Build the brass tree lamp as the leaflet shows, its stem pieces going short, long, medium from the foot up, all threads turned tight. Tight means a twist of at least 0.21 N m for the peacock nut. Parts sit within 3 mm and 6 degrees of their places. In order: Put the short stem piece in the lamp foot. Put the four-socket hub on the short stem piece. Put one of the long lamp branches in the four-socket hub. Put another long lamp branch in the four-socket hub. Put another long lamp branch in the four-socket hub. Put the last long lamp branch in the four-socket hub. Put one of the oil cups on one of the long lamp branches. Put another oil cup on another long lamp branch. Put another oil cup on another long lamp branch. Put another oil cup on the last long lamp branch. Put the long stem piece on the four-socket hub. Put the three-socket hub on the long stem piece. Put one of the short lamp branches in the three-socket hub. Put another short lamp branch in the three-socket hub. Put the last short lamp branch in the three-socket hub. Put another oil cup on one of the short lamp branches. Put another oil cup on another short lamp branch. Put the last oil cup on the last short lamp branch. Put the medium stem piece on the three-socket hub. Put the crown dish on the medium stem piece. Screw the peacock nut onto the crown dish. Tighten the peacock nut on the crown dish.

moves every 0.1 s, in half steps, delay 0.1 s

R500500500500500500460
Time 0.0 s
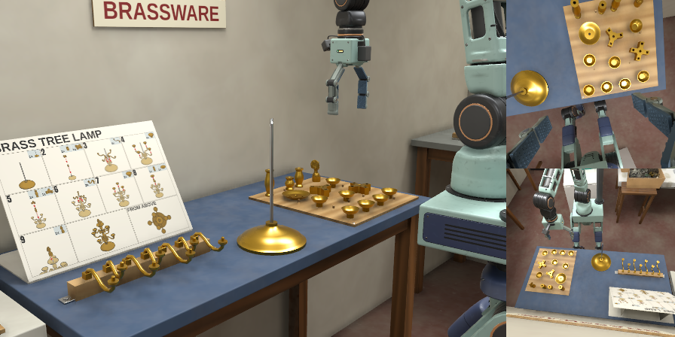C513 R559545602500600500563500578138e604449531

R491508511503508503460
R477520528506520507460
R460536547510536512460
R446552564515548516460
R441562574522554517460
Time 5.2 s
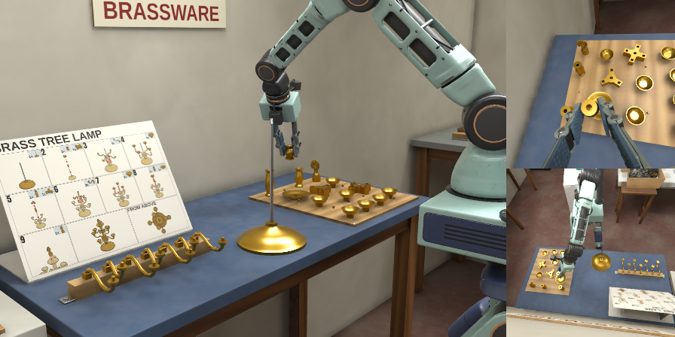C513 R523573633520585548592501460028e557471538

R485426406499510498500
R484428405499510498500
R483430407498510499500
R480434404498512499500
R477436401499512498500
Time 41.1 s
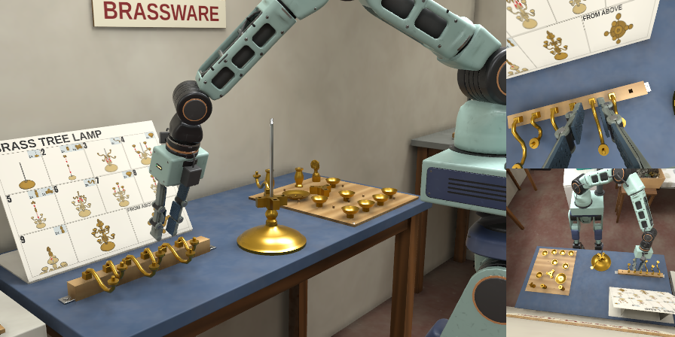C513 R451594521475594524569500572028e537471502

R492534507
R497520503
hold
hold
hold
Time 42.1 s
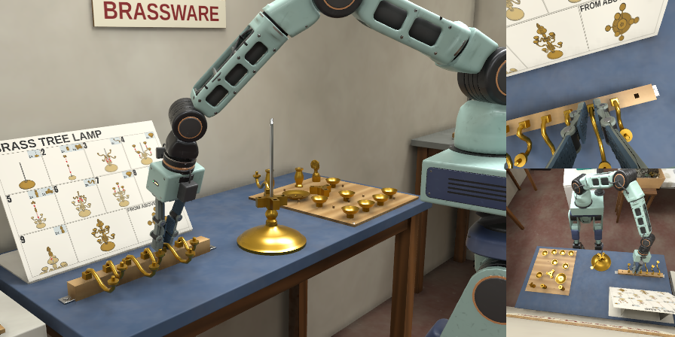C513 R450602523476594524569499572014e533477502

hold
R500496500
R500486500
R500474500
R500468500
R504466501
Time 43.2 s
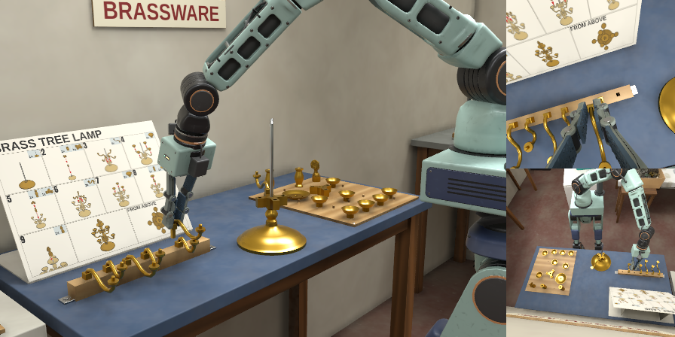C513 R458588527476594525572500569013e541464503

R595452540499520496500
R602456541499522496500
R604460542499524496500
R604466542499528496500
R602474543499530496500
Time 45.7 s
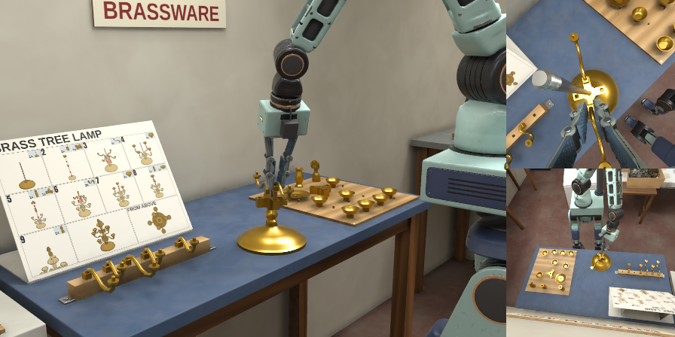C513 R510576549492595530596500527013e567440506

R500508500
R500510500
R500512500
R500512500
R500510500
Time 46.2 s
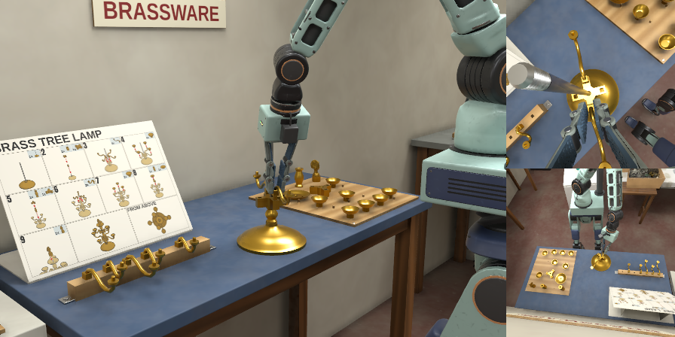C513 R510578549492595530596500527013e565441506

R500510500
R500510500
R500506500
hold
hold
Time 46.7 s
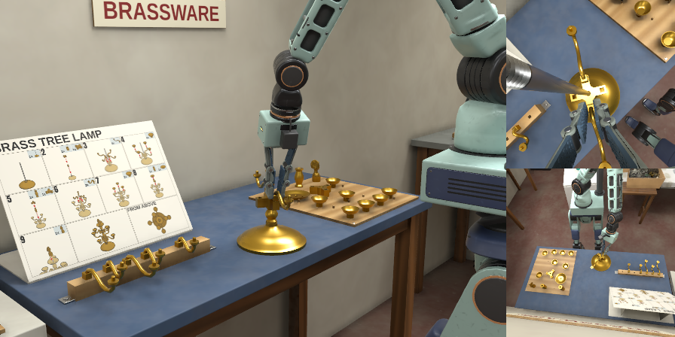C513 R510581549491595530596500527013e563442506

R500500500500500500514
hold
hold
hold
R501488496
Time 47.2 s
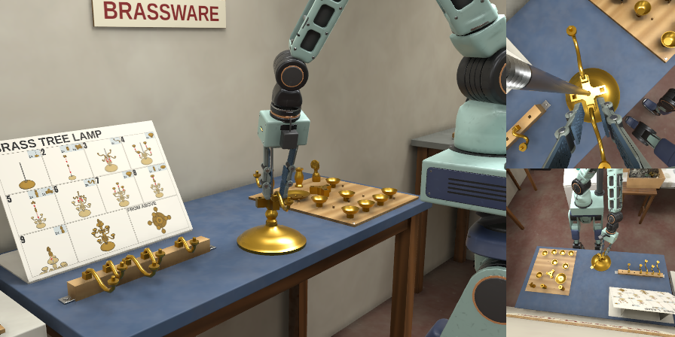C513 R510581549491595530596500527027e563442505

R503464489
R499456484
R488466487
R468482491
R451492490
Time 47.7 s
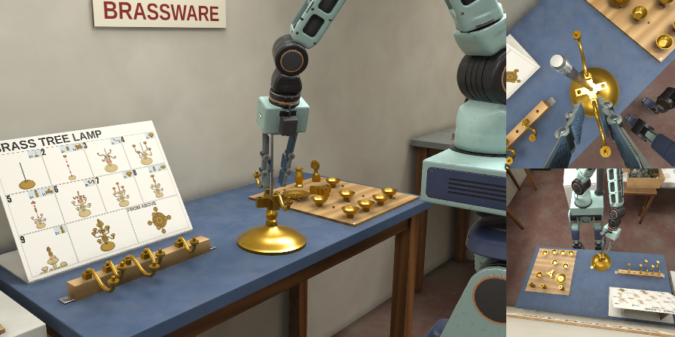C513 R507573546491595530596500528028e568439505

R435504490
R415518494
R408534500
R412550505
R432552510
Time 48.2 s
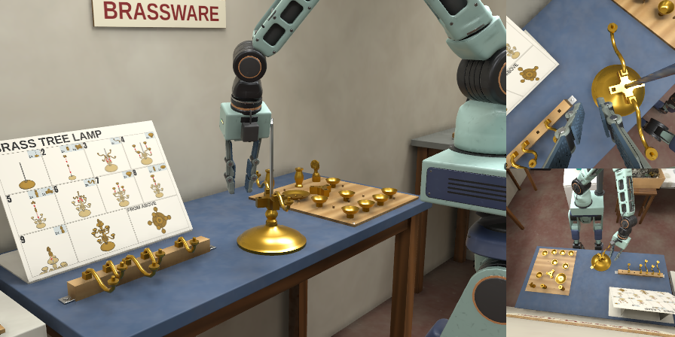C513 R488578545492595530596499527027e556448504

R453542510
R475526507
R490512503
hold
hold
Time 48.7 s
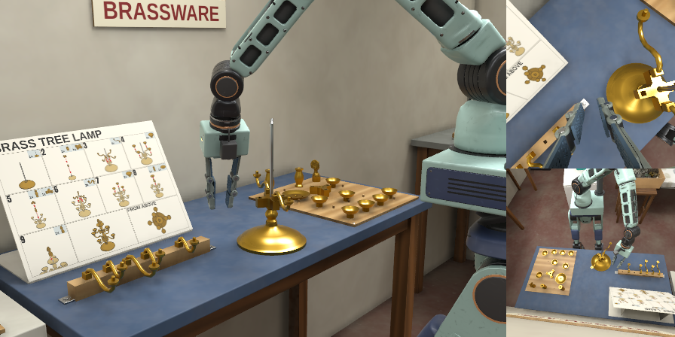C513 R479586547492595530596500527027e546458506

hold
B499501500
B497506500
B495512500
B492519500
B489524500
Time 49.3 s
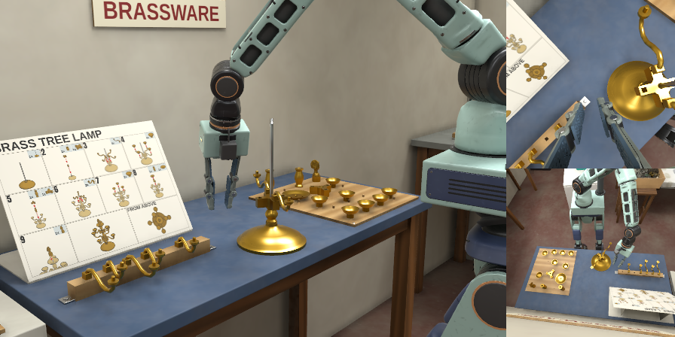C513 R478586545491595530596500527028e545458503

B487529499
B486532499
B485534500
B485535500
B485535500
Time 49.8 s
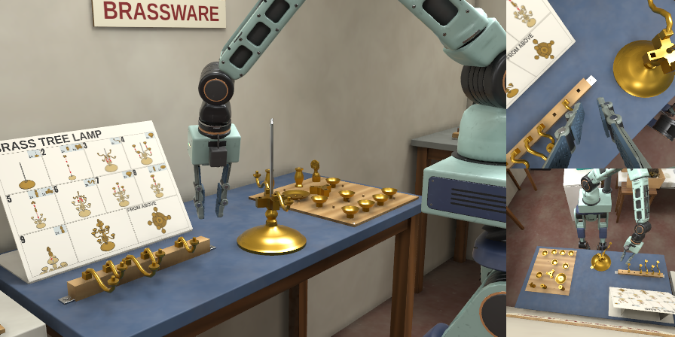C513 R474586528492595530596500527027e541458487

B486533500
B487529500
B489525499
B491521499
B493515500
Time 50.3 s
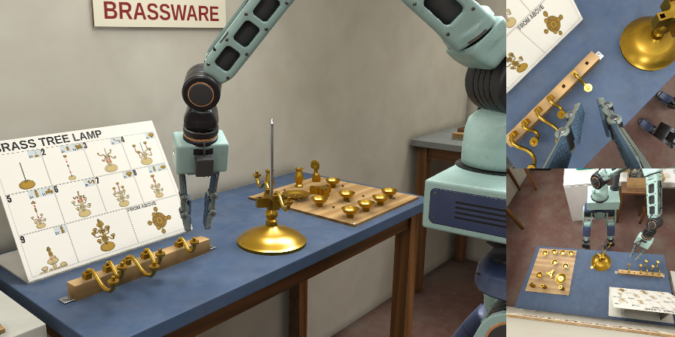C513 R469586509492595530596500527028e535458467

B496508500
hold
hold
hold
hold
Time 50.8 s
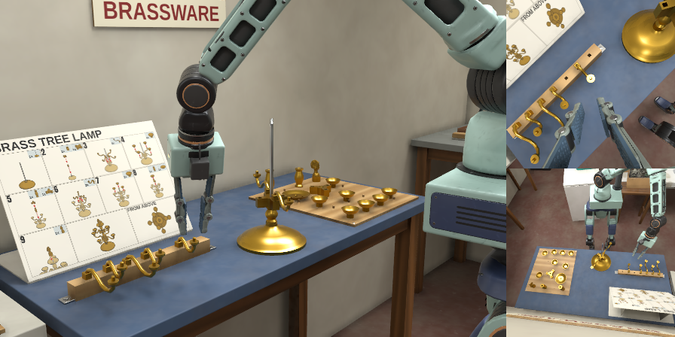C513 R468586506492595530596500527028e535458464

R477502499500490500500
R450504500502478499500
R421506501502466501500
R402510500502456501500
R397518497502452501500
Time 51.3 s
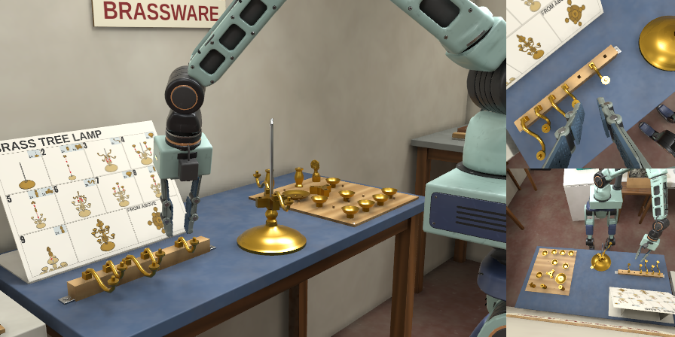C513 R458587506487595529591500541028e531461467

R407526494503454503500
R429528494503462503500
R455524495501474504500
R479512498501486502500
R492504500
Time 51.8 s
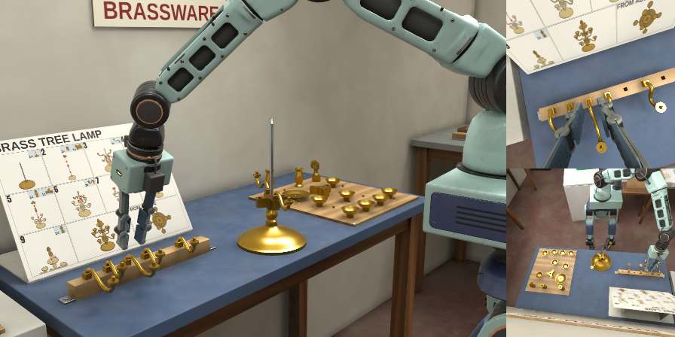C513 R437593505477594525571499570028e523473475

R500500500
hold
hold
hold
R497520505
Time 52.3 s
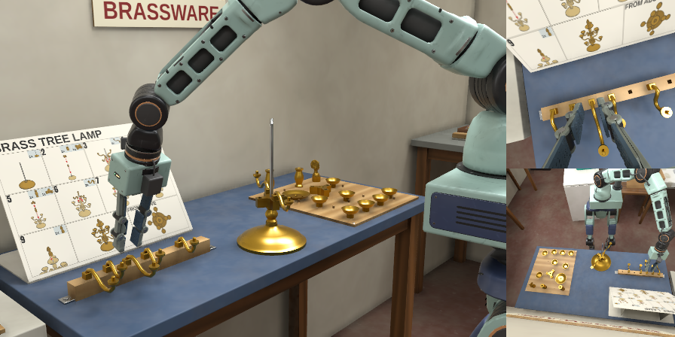C513 R436593505476594524569499572027e523474475

R494538508
R493544511
R492534509499500502500
R495518504
hold
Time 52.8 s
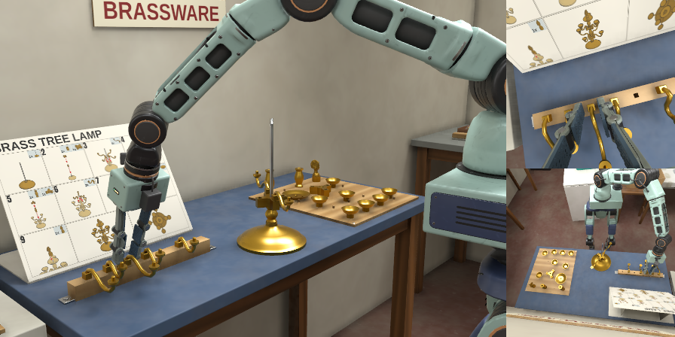C513 R435602508475594524570500572028e520480477

hold
hold
R501498502500500500473
hold
R500500500
hold
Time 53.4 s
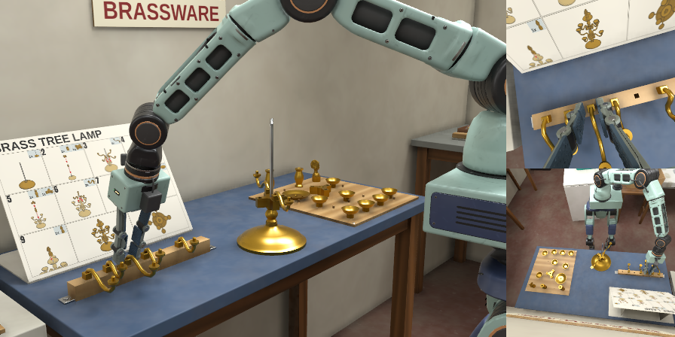C513 R435602508475594524570500572014e520480477

hold
hold
R500498500
R500488500
R500476500
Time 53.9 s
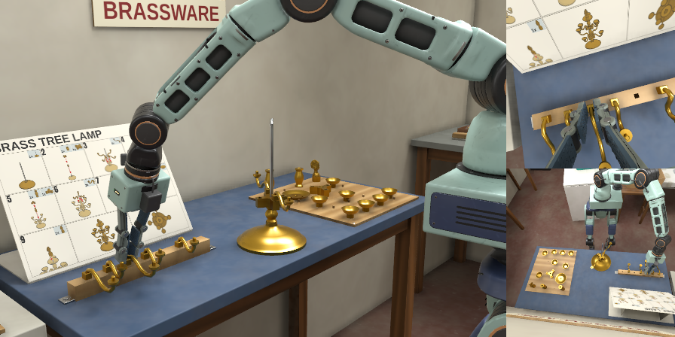C513 R435601508475594524570500572013e520479477

R502468499
R502466499500502500500
R510466505499514498500
R519468513499528498500
R532466522500540500500
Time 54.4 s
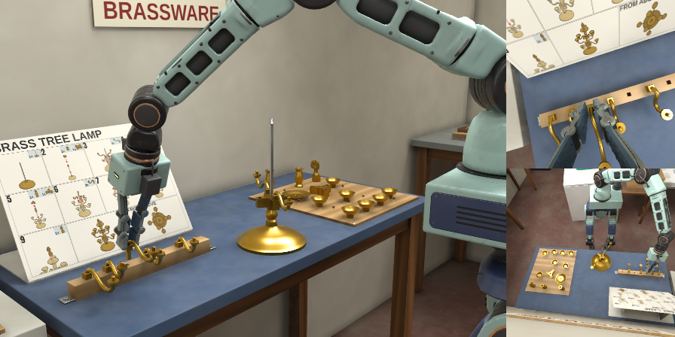C513 R437592509478594526577500564013e523474475

R542462527500550500500
R553460537499558498500
R556458542499562498500
R561460544499566498500
R562462546499566498500
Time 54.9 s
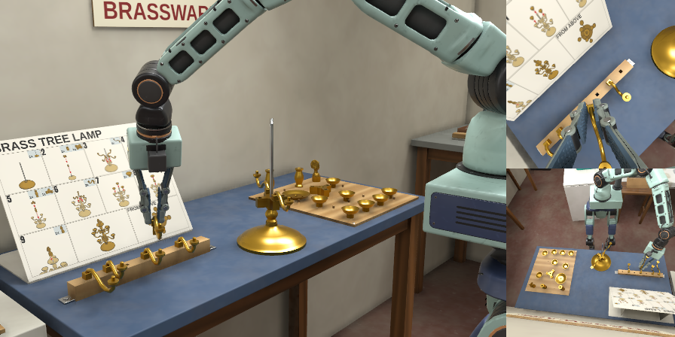C513 R451582518495594533599500516013e526468471

R564466548499564498500
R566470547498564501500
R569472550498564501500
R573476556499564498500
R573480557499566498500
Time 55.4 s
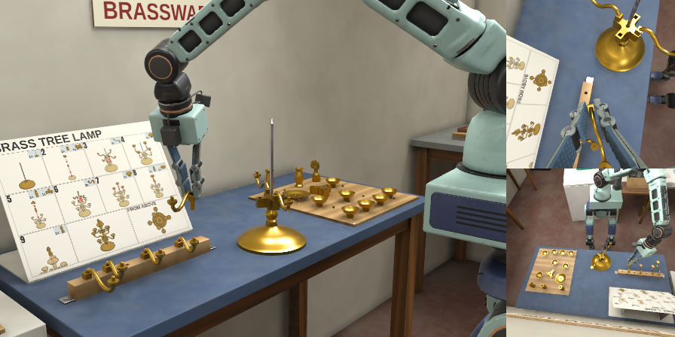C513 R467574530512594531593500463013e528465472

R575486557500566500500
R578492558498564501500
R578496558498562501500
R579500556500562500500
R576502551500558500500
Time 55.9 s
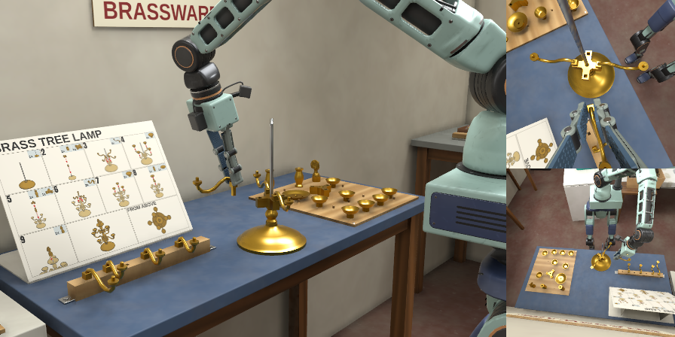C513 R491571547528595516550500413013e530464482

R559500539500544500500
R544498529500530500500
R520498513500514500500
hold
hold
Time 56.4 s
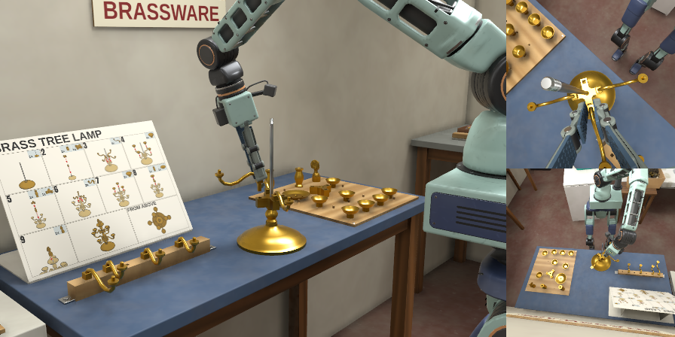C513 R500571553530595509527500404013e530463487

hold
R501502502
R501506504
R500510506
R500510506500502500500
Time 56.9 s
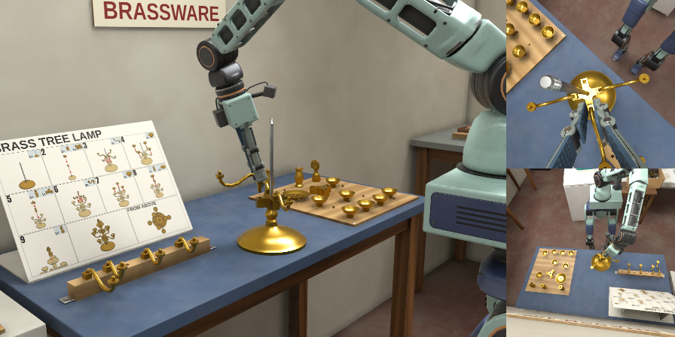C513 R500572553531595509528500404013e530464487

R502510506
R501508504
R501510502
R501510502
R501508502
